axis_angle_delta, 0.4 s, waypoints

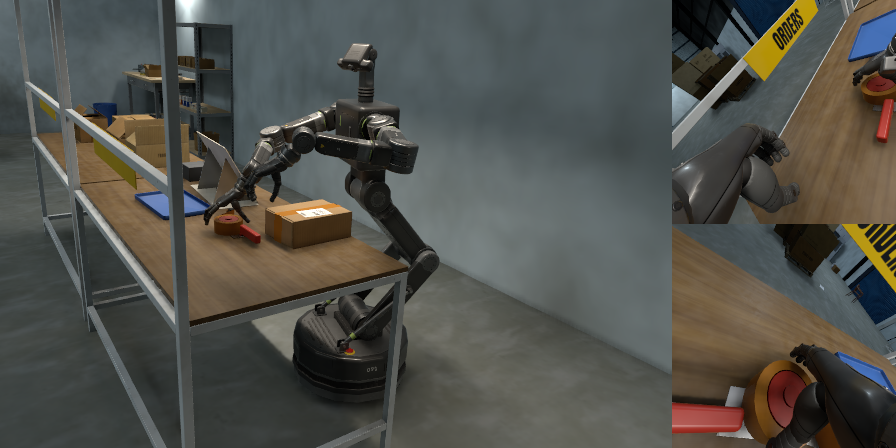R 564 78 817, -2 0 -100, 100 -9 -2, 96, tips 15 -30 112, 21 122 113, 4 122 115, -13 123 112, -28 116 93. L 502 434 1022, 8 -3 -100, -94 34 -8, 39, tips 15 -20 124, 21 -75 125, 4 -74 125, -12 -75 122, -27 -77 109. Base. Camera 833 2009 1491, -32 -89 -32, -94 33 5

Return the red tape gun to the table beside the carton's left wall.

right position: 0.0 0.0 0.6; thumb: 0.0 0.2 0.1; index: 0.0 -0.1 0.1; middle: 0.0 0.0 0.0; ring: 0.0 0.0 0.0; little: -0.1 0.2 -0.3
left position: 0.0 0.0 0.0; thumb: 0.0 0.1 0.0; middle: 0.0 0.0 0.0; ring: -0.1 -0.1 0.0; little: 0.0 0.0 0.0
base: 0.0 0.0 0.0
